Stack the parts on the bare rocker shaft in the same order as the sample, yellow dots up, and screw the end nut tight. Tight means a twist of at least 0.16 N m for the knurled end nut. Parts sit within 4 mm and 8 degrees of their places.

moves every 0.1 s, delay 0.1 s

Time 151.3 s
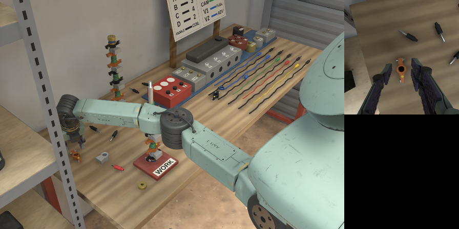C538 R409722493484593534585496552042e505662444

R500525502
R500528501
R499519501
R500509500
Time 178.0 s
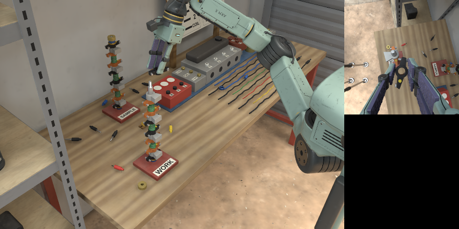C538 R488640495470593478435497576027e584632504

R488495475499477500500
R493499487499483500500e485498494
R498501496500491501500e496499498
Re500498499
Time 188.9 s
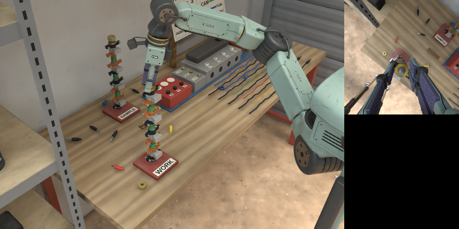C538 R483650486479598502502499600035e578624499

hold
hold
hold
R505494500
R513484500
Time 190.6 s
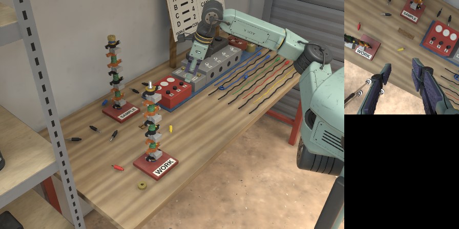C538 R519669533474596508523498597046e616639506

R524534552502510502500e516522501
R526534553501510502500e514525501
R526534552502510502500
R525534551502511501500
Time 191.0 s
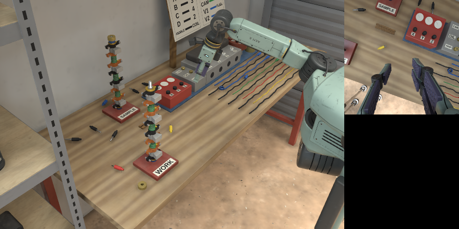C538 R529683554473595513535497593046e622649507

R526534552502511501500
R526532551502511501500
R527533552502512501500
R526531551503513501500
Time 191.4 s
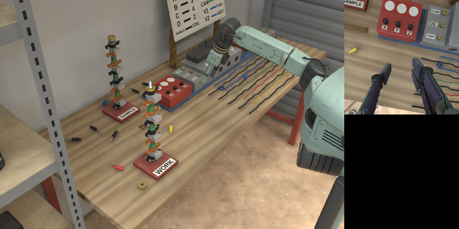C538 R540697576474595519550496587046e624656507

R527531552503513501500
R528531553503513501500
R528531552503513501500
R527531552503513501500
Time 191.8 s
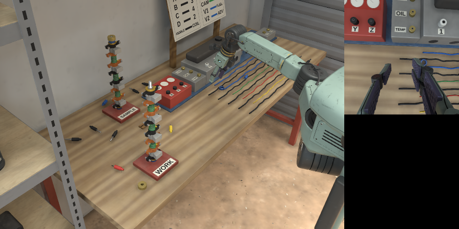C538 R552710597477594526564495576046e620661508

R523529546503513501500
R518526535503512501500
R510517520503508500500
R504508509502504500500
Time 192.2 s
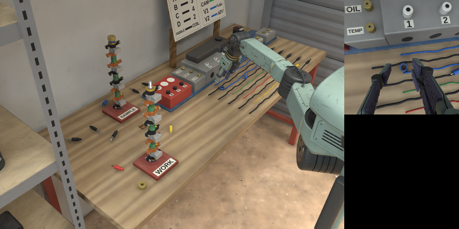C538 R561722613481593531576494564046e608666510

hold
hold
hold
R499499500
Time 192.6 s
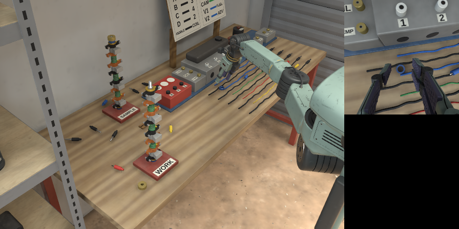C538 R562723614481593533578493563046e606667510

R499501500501500500494
R499512501
R499524501
R498526501
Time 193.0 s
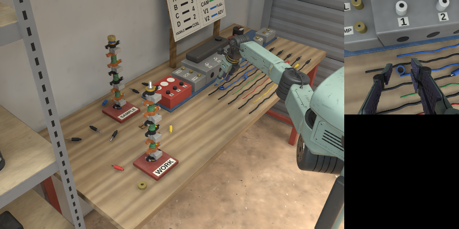C538 R561726615481592534578493563040e607667510

R499518500
R500509500
hold
hold
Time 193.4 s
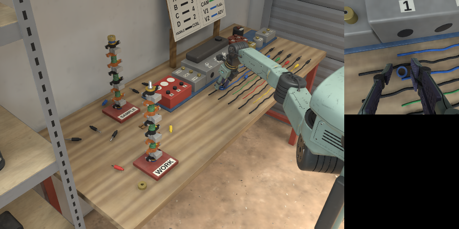C538 R561732615481592534578493563040e605671510

hold
R500500500500500500481
hold
hold
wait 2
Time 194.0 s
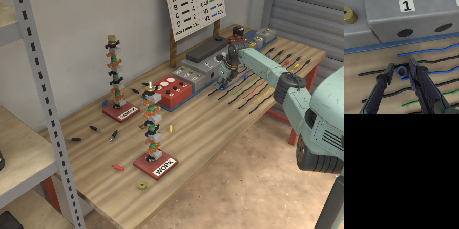C538 R561732615481592534578493563029e605671510

hold
hold
R500500500500500500497
R500492499500500500497
R500478498500499500500
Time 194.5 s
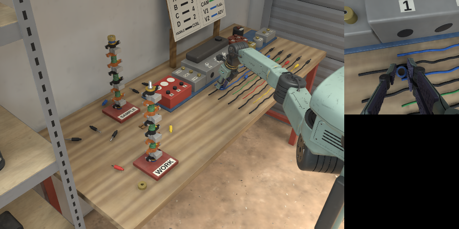C538 R561732615481592534578493563024e605671510

R494464490500497500500
R485456475499494500500
R477455461499491500500
R474457454500490500500
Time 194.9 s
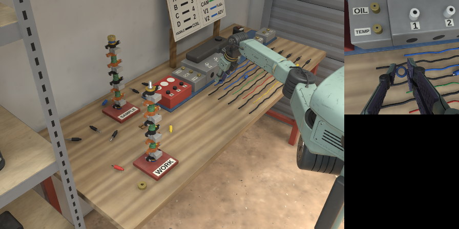C538 R557718608480592532574493567024e612666510

R472460451500490500500
R471463451499491500500e517487496
R471463450498491500500
R470463449498490500500
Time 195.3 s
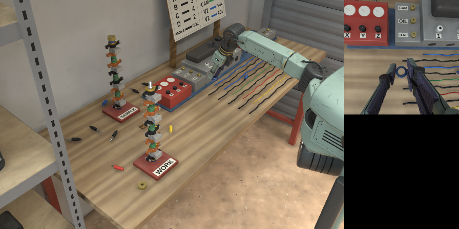C538 R546701588476592530564492576024e624659507

R471464450499490500500
R471465449499490500500
R470464449499490500500
R470464449499490500500
